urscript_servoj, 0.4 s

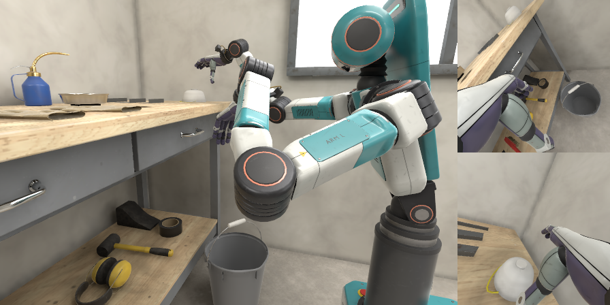R joints 97 28 -15 78 12 -87 37, 794 -369 1001, 54 2 -84, 71 -55 44, 93, tips 15 -37 105, 21 131 99, 4 132 103, -13 133 99, -32 124 76. L joints 81 40 -40 131 69 -97 33, 506 78 780, -1 0 -100, -77 64 0, 93, tips 15 10 122, 21 -103 119, 4 -105 123, -13 -106 119, -28 -101 98. Torso joints 104. Camera 311 804 932, 28 -93 -23, -96 -29 1
servoj([1.6843, 0.4937, -0.2640, 1.3657, 0.2071, -1.5236, 0.6476]) # right
rq_move(0) # right
set_thumb([0.015, -0.037, 0.105]) # right
set_index([0.021, 0.131, 0.099]) # right
set_middle([0.004, 0.132, 0.103]) # right
set_ring([-0.013, 0.133, 0.099]) # right
set_little([-0.032, 0.124, 0.076]) # right
servoj([1.4051, 0.7050, -0.6917, 2.2941, 1.2007, -1.6934, 0.5781]) # left
rq_move(0) # left
set_thumb([0.015, 0.010, 0.122]) # left
set_index([0.021, -0.103, 0.119]) # left
set_middle([0.004, -0.105, 0.123]) # left
set_ring([-0.013, -0.106, 0.119]) # left
set_little([-0.028, -0.101, 0.098]) # left
set_torso([0.104])

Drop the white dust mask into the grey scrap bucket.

servoj([1.7111, 0.4933, -0.2639, 1.3630, 0.2087, -1.5359, 0.6421]) # right
set_index([0.021, 0.130, 0.100]) # right
set_middle([0.004, 0.132, 0.104]) # right
set_ring([-0.013, 0.133, 0.100]) # right
set_little([-0.032, 0.124, 0.077]) # right
servoj([1.4167, 0.7036, -0.6863, 2.3049, 1.2052, -1.7022, 0.5871]) # left
set_torso([0.096])
